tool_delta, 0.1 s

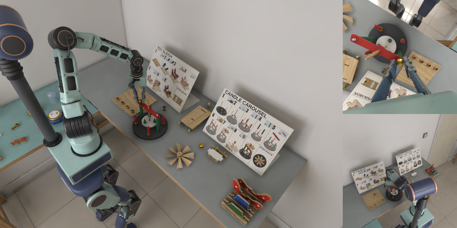R -180 963 1027, -1 100 0, -100 -1 5, 24. Base. Camera 1148, 0 73 69, 100 0 0

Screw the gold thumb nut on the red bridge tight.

R500500499501500555494
